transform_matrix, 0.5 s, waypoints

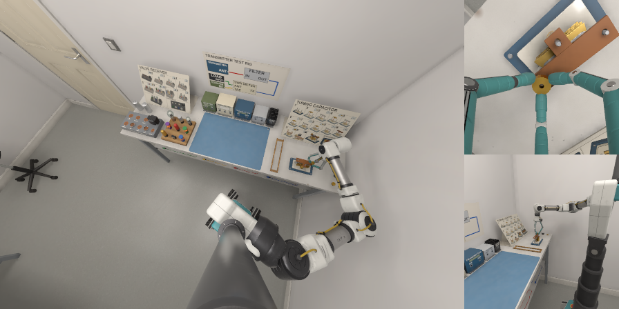R 626 -210 81, 0 0 -100, 76 65 0, 19, tips 0 -15 199, 13 9 199, -14 8 199. Base. Camera 26 25 1104, 28 23 -93, 61 -79 -1
matrix: -0.648 0.762 0.000 0.626 0.762 0.648 0.001 -0.210 0.001 0.001 -1.000 0.081; gripper: 0.019; thumb: 0.000 -0.015 0.199; index: 0.013 0.009 0.199; middle: -0.014 0.008 0.199
base: 0.000 0.000 0.000

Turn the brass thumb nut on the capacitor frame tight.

matrix: 0.371 0.929 -0.003 0.627 0.929 -0.371 0.002 -0.209 0.001 -0.003 -1.000 0.082; gripper: 0.004; thumb: 0.000 0.004 0.192; index: -0.008 -0.006 0.190; middle: 0.009 -0.006 0.189
